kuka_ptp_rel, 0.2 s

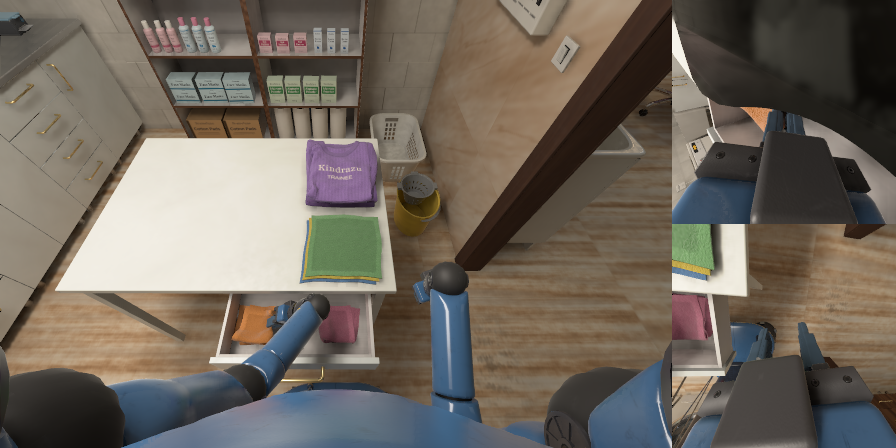R joints 5 -13 120 -4 -93 -21, 399 -258 890, 23 -9 -97, 26 -96 15, 39. L joints -29 6 54 -38 -87 41, 370 210 707, 0 71 -71, 0 -71 -71, 8. Torso joints 747. Base. Head 0 55. Camera 102 0 1663, 57 0 -82, 0 -100 0

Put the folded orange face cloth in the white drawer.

L: PTP_REL {A1 -0.37, A2 0.31, A3 -0.42, A4 0.16, A5 -0.12, A6 0.32}
L: GRIP(5.3)
